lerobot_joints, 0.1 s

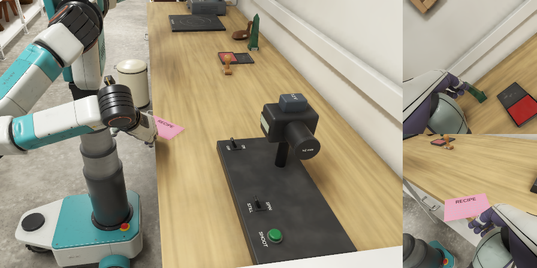R joints -50 41 63 135 106 -93 2, 168 -334 921, -44 49 -76, 89 33 -30, 75, tips 15 3 122, 21 93 122, 4 92 123, -12 92 120, -28 94 102. L joints 85 62 -45 105 71 -97 34, 534 323 1154, 0 0 -100, -100 0 0, 93, tips 15 10 122, 21 -103 119, 4 -105 123, -13 -106 119, -28 -102 98. Torso joints 368. Camera 237 -1065 1431, 14 80 -58, 99 -16 2
{"right_j1.pos": -50.4, "right_j2.pos": 40.5, "right_j3.pos": 62.6, "right_j4.pos": 134.8, "right_j5.pos": 105.5, "right_j6.pos": -92.8, "right_j7.pos": 2.4, "right_grip.pos": 80, "right_thumb_x.pos": 15.5, "right_thumb_y.pos": 2.6, "right_thumb_z.pos": 122.1, "right_index_x.pos": 21.2, "right_index_y.pos": 92.7, "right_index_z.pos": 122.1, "right_middle_x.pos": 4.4, "right_middle_y.pos": 91.5, "right_middle_z.pos": 122.7, "right_ring_x.pos": -12.3, "right_ring_y.pos": 91.6, "right_ring_z.pos": 119.5, "right_little_x.pos": -28.1, "right_little_y.pos": 93.9, "right_little_z.pos": 102.4, "left_j1.pos": 85.1, "left_j2.pos": 62.2, "left_j3.pos": -45.1, "left_j4.pos": 105.3, "left_j5.pos": 71.4, "left_j6.pos": -97.0, "left_j7.pos": 33.8, "left_grip.pos": 100, "left_thumb_x.pos": 15.0, "left_thumb_y.pos": 9.8, "left_thumb_z.pos": 122.0, "left_index_x.pos": 21.2, "left_index_y.pos": -103.4, "left_index_z.pos": 119.0, "left_middle_x.pos": 4.0, "left_middle_y.pos": -104.9, "left_middle_z.pos": 122.9, "left_ring_x.pos": -12.5, "left_ring_y.pos": -105.6, "left_ring_z.pos": 119.4, "left_little_x.pos": -28.3, "left_little_y.pos": -101.5, "left_little_z.pos": 98.4, "t1.pos": 367.8}

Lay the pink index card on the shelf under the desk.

{"right_j1.pos": -51.5, "right_j2.pos": 40.1, "right_j3.pos": 61.8, "right_j4.pos": 133.7, "right_j5.pos": 106.1, "right_j6.pos": -92.6, "right_j7.pos": 9.4, "right_grip.pos": 72, "right_thumb_x.pos": 15.4, "right_thumb_y.pos": 5.6, "right_thumb_z.pos": 122.1, "right_index_x.pos": 21.2, "right_index_y.pos": 88.2, "right_index_z.pos": 123.1, "right_middle_x.pos": 4.4, "right_middle_y.pos": 88.7, "right_middle_z.pos": 122.7, "right_ring_x.pos": -12.3, "right_ring_y.pos": 88.6, "right_ring_z.pos": 119.5, "right_little_x.pos": -28.0, "right_little_y.pos": 90.7, "right_little_z.pos": 103.4, "left_j1.pos": 85.2, "left_j2.pos": 62.2, "left_j3.pos": -45.0, "left_j4.pos": 105.2, "left_j5.pos": 71.5, "left_j6.pos": -97.1, "left_j7.pos": 33.7, "left_grip.pos": 100, "left_thumb_x.pos": 15.0, "left_thumb_y.pos": 9.8, "left_thumb_z.pos": 122.0, "left_index_x.pos": 21.2, "left_index_y.pos": -103.4, "left_index_z.pos": 119.0, "left_middle_x.pos": 4.0, "left_middle_y.pos": -104.9, "left_middle_z.pos": 122.9, "left_ring_x.pos": -12.5, "left_ring_y.pos": -105.6, "left_ring_z.pos": 119.4, "left_little_x.pos": -28.3, "left_little_y.pos": -101.5, "left_little_z.pos": 98.4, "t1.pos": 366.9}
